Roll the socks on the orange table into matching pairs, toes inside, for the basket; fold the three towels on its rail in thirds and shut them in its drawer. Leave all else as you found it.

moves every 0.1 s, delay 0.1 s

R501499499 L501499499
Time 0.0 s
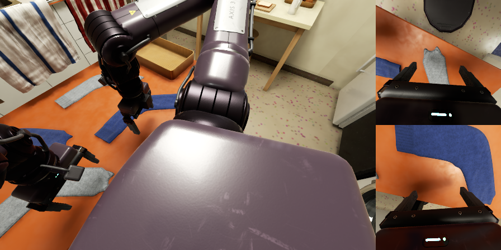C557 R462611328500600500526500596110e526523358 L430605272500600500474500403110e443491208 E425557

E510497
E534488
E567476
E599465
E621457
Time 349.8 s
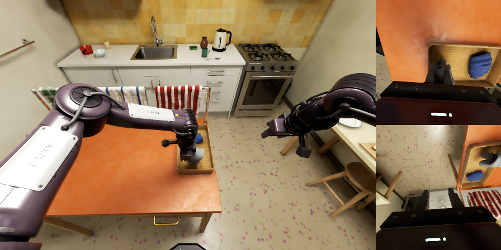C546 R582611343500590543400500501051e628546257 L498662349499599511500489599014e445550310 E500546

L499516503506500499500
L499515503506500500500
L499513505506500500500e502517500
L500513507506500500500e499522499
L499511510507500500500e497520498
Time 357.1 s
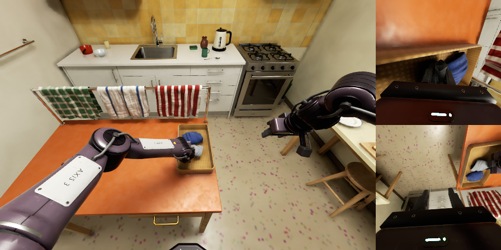C546 R582610343500590543400500501051e628546257 L499684378500577564501436577021e448579305 E500546

hold
L499498499500500500508
hold
hold
hold
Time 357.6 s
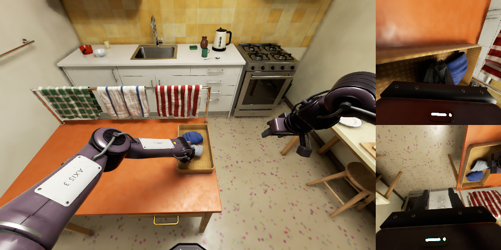C546 R582610343500590543400500501051e628546257 L499684378500577564501436577019e448579305 E500546

hold
hold
hold
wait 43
L498498499500500500506
hold
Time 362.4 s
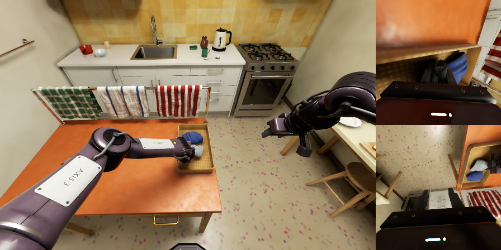C546 R582610343500590543400500501051e628546257 L499684378500577564501436577027e448579305 E500546

L499498499
hold
hold
hold
L499499498501500499507
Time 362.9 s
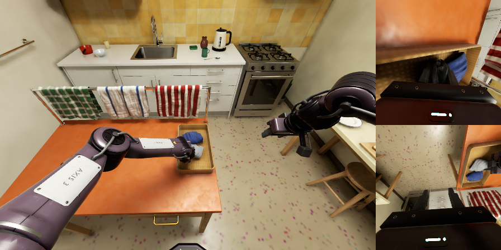C546 R582610343500590543400500501051e628546257 L499684378500577564501436577033e448578305 E500546

L499498498
L498497499500500500500
hold
L498498498500500500504
L498497497
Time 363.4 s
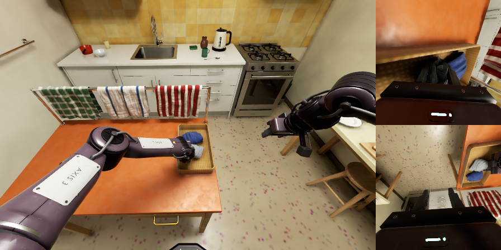C546 R582610343500590543400500501051e628546257 L499683378500577564501436577040e447578306 E500546

L497494496499500500500
L497492496498500500500
L497489495498500500500
L496485494497499500500
L496482493497499500500
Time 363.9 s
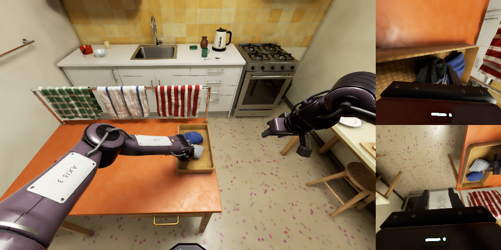C546 R582610343500590543400500501051e628546257 L498680376500578563501437578044e445575307 E500546

L496480493497500500500
L494479491496502501500
L492477490495505502500e490479504
L489475488494507504503
L486473487494507505500
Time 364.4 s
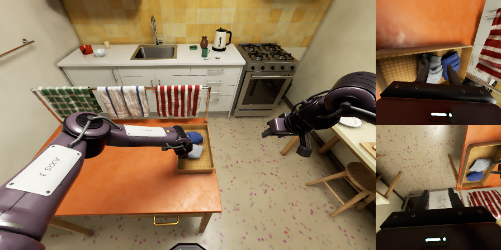C546 R582610343500590543400500501051e628546257 L495669372501582557504443582044e438566308 E500546

L484471485494507504505
L481469483494507504500
L479466482494507504500
L478464481493507505500e480471494
L482471485495506504500
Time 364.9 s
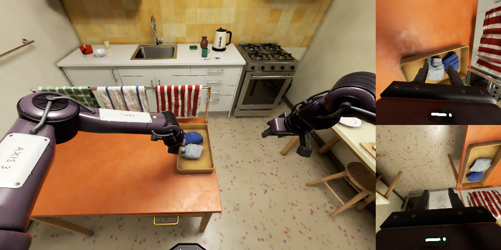C546 R582610343500590543400500501051e628546257 L486653364501588547520454586049e425552308 E500546

L491485493
hold
L500500500499500500500
hold
hold
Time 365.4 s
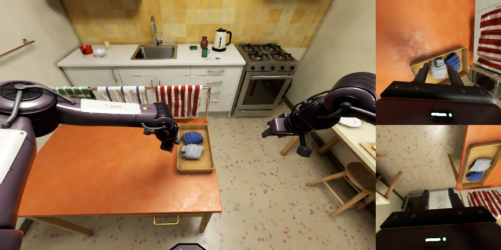C546 R582610344500590543400500501051e628546257 L482645361500591542526459587049e421546306 E500546

hold
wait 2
L499499499
hold
hold
R494499503503498501500 L495495501504505503500
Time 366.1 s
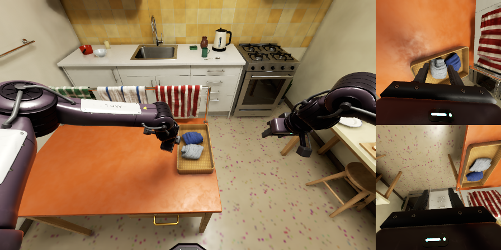C546 R582610343500590543400500501051e628546257 L482645361500591542526459587049e421546306 E500546

R490498507506495502500 L491490504508510505500
R489498508507494502500 L490488504509512506500
R489498509507495502500 L490488504509512506500
R489498509507495503500 L491488505510511506500
R489498509507495503500 L491488505510511506503
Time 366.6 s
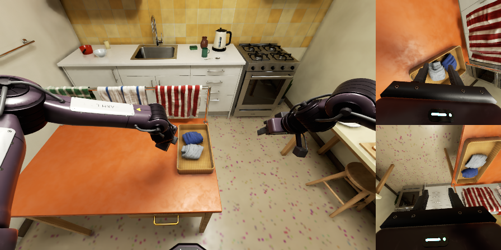C546 R578610348494586551400497493051e629547255 L478641363500585553544452576049e417542305 E500546

R490498509507495502500 L491488505509512506500
R490498509507494502500 L492488505509512506500
R489498508507494503500 L491489504509512506500e484500492
R489497508507495503500 L491488504509512506500e479506490
R489497508507495502500 L491488504509511506500e479509490
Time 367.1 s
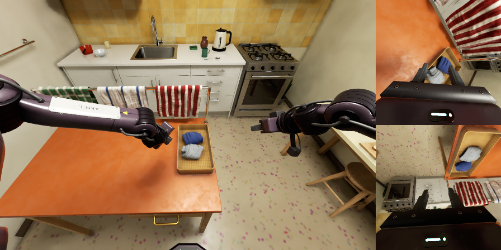C546 R573609353484578560402494482051e630549252 L474634367505574567565447554052e410539301 E500546

R489498509507495502500 L492488504510511506500e480507489
R489498509507495503500 L492488504510512506500e479506487
R490498508507495503503 L492488504509512506500e480504486
R490497508507494502500 L492488504509512506500e481505486
R489497508507494502500 L492488504509512506500e482506486
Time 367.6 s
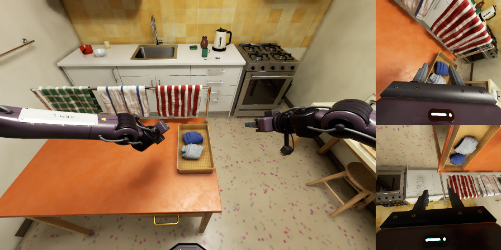C546 R567608359474569568404492472051e630550251 L470628369513562577580448529052e399542294 E500546

R488498508507495503500 L492489504509513506500e483508486
R489498508507495503500 L493488504510513506500e483509485
R490498508507494502500 L492488503510512506500e486509486
R490497508507495502500 L492487503510512507500e487509486
R490498507507495502500 L493487503510512507500e486510485
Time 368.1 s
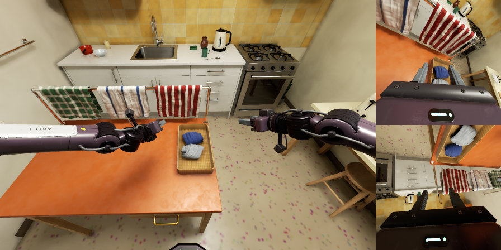C546 R562607364464558573409492460054e630552252 L466622372525550583590455500052e389545285 E500546

R490497508507495503500 L493487503509512506503e488509486
R490498508507495503500 L493489502509512506500e490509487
R489498508507494502500 L493488503509512506500e490509487
R490497507507494502500 L493489503509512506500e491509488
R490497507507495503500 L493488502510512506500e494507490
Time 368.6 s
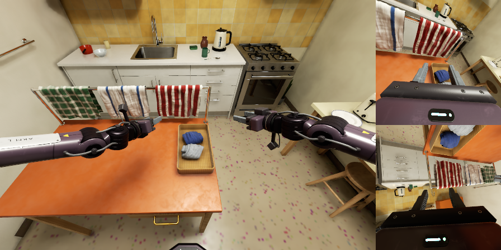C546 R556607369454547575413494450054e629553256 L463615374538539584591469473054e382550276 E500546

R490498507507495503500e498501507 L494489501510512506500e494507490
R490498507507495502500 L493488502509512506500e495507491
R490497508507495502500 L493488502509512506500
R490497507507495503500 L493488502509512506500
R490497507507495503500 L493488502509511506500
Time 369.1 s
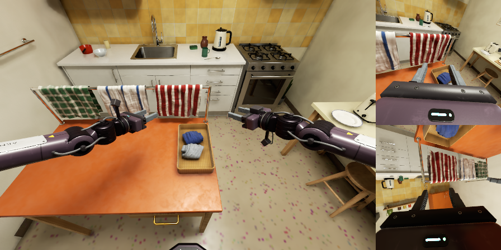C546 R551605374444535576419497442054e628554261 L459608376553530579585487449055e378552270 E500546

R491498506507495502500 L494489501509511506500
R495498503 L497493500
R499499500501499501500 L499498499502502501500
L500499498
hold
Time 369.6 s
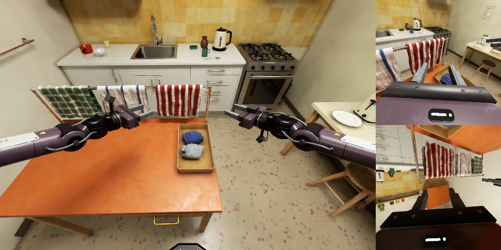C546 R548604377438526574423500436054e626556264 L457604377562526574577500436055e377552268 E500546

L500499499
hold
L501499500
hold
L501499499
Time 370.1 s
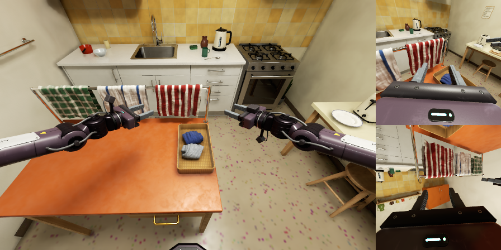C546 R548604377438526574423500436054e626556265 L457604378562525574577500436055e377552268 E500546

hold
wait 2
B501502500
B502508500
B504516500
B506525500
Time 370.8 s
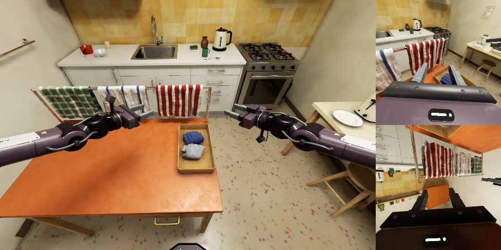C546 R547604377438525574423499436054e625556265 L457604378562526574577501436055e377552268 E500546

B509533500
B511541499
B512547499
B513551499
B514555499
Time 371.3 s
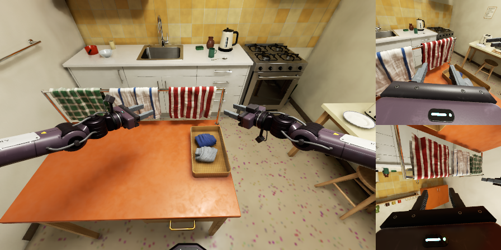C546 R547604377438526574423500436054e628556264 L457604378562526574577500436055e380552268 E500546

B515558499
B516561499
B517562500
B516561500
B515560499
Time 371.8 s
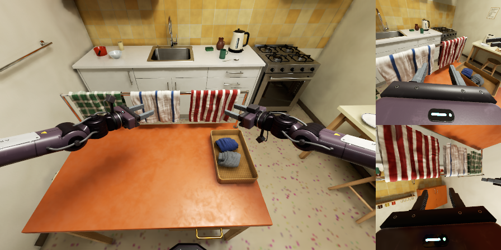C546 R548604377438526574423500436054e630556264 L457604378562525574577500436055e381552268 E500546

B515558499
L501498497500500500500 B514554499
B513549500
B511543499
L503499499 B510536499
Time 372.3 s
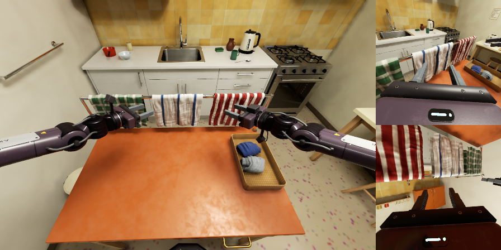C546 R548604377438526574423500436054e630556264 L457604377562525574577500436055e381552267 E500546

B508528499
B505520500
B503513500
hold
hold
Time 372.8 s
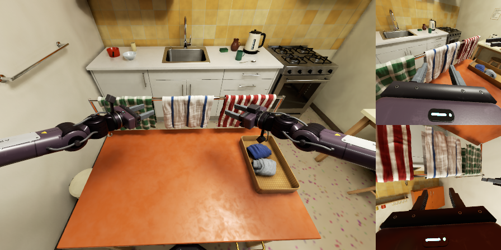C546 R548604377438526574423500436054e628556264 L458604377562525574577500436055e379552268 E500546

hold
hold
hold
hold
hold
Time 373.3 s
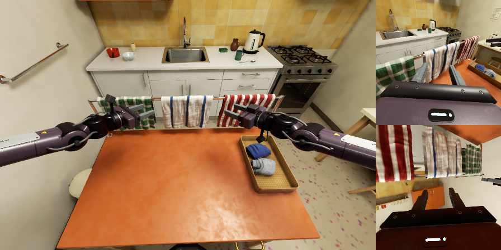C546 R547604377438526574423500436054e626556265 L457604378562526574577500436055e377552268 E500546

hold
hold
hold
R500501499 L500501499
R500505499e499506503 L500505499e502506503
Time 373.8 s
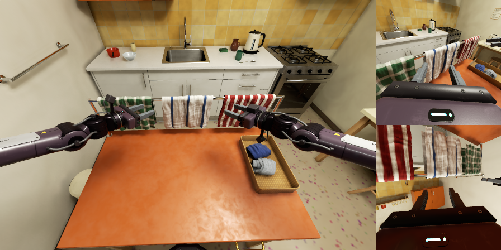C546 R547604377438526574423500436054e626556265 L457604378562526574577500436055e377552268 E500546

R499511499e499513503 L500511499e501512503
R500516499e499518502 L500516499e501518502
R500520499e499520503 L500520499e501520503
R500525498e498523504 L500525498e502523504
R500525498e498524504 L500525498e502524504
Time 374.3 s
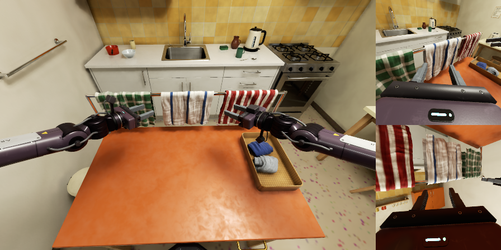C546 R547605377438526574423500436054e626555265 L457605378562526574577500436055e377550269 E500546

R500523499e498523504 L499523499e501524504
R500521499e499522503 L500521499e501522503
R500519499e499522502 L500520499e501521503
R501518498e499521502 L500518498e501520502
R501519498e499520502 L500518498e501520502
